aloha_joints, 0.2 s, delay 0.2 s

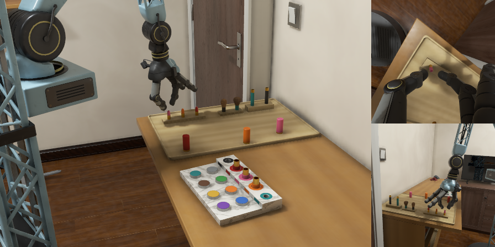R joints -6 36 0 135 18 2 -21, 538 51 85, 12 2 -99, 98 15 12, 23, tips 0 -24 176, 30 119 162, 0 22 178, -30 122 159. Torso joints 609. Camera -374 -1220 690, 56 72 -41, 78 -63 -4
[-0.104, 0.627, -0.005, 2.348, 0.318, 0.043, -0.371, 0.15, 0.000, -0.024, 0.176, 0.030, 0.119, 0.162, 0.000, 0.022, 0.178, -0.030, 0.122, 0.159, 0.609]

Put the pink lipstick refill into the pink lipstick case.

[-0.102, 0.683, -0.002, 2.334, 0.320, 0.012, -0.365, 0.15, 0.000, -0.024, 0.176, 0.030, 0.124, 0.157, 0.000, 0.023, 0.178, -0.030, 0.125, 0.157, 0.609]
